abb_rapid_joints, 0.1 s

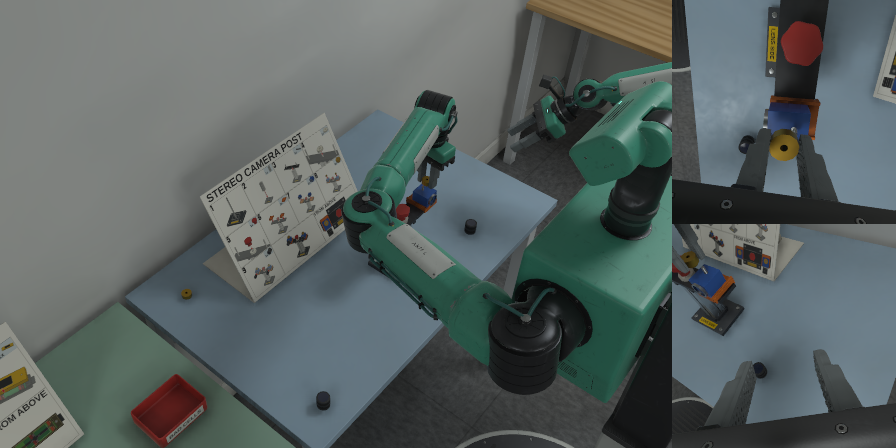R joints 31 106 -55 123 -53 20 -47, 472 -446 258, 59 46 -67, 61 -79 0, 54. L joints 82 -12 -85 65 -99 93 161, 563 -207 230, -1 1 -100, 100 -9 -1, 24. Torso joints 719. Base. Camera -154 943 1444, 46 -53 -71, -75 -66 0
T_ROB_R: MoveAbsJ [30.8,106.1,-54.9,122.6,-53.1,20.2,-46.8], vmax, fine, tool0;
T_ROB_R: g_MoveTo 53.7;
T_ROB_L: MoveAbsJ [82.4,-11.6,-85.4,65.2,-99.2,92.8,161.0], vmax, fine, tool0;
T_ROB_L: g_MoveTo 24.4;
Set_torso [718.6];
Set_base [0.0,0.0,0.0];

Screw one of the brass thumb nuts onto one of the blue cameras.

T_ROB_R: MoveAbsJ [30.7,106.1,-54.8,122.6,-53.2,20.2,-46.7], vmax, fine, tool0;
T_ROB_L: MoveAbsJ [82.4,-14.3,-85.5,60.5,-99.7,92.0,161.5], vmax, fine, tool0;
T_ROB_L: g_MoveTo 0.0;
